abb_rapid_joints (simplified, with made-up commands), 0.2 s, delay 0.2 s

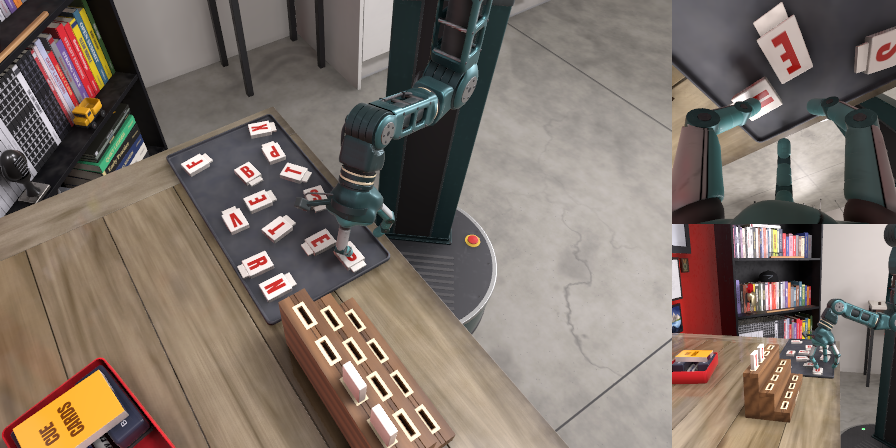R joints 32 -8 119 7 -79 167, 326 -143 780, -12 4 -99, -94 31 13, 62, tips 0 -40 152, 34 20 152, -34 20 152. Torso joints 664. Base. Camera 920 -97 1587, -60 -9 -79, -13 99 -1
MoveAbsJ [32.1,-7.9,119.1,7.5,-79.3,167.1], v10, fine, tool0;
g_MoveTo 62.3;
Set_thumb [0.0,-39.7,152.4];
Set_index [34.0,19.6,152.3];
Set_middle [-34.1,19.7,152.3];
Set_torso [664.3];
Set_base [0.0,0.0,0.0];

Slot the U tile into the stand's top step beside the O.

MoveAbsJ [31.4,-9.1,118.5,6.9,-78.0,167.6], v40, fine, tool0;
g_MoveTo 62.2;
Set_thumb [0.0,-40.1,152.4];
Set_index [34.2,19.6,152.2];
Set_middle [-34.3,19.6,152.3];
Set_base [-0.3,0.0,0.0];
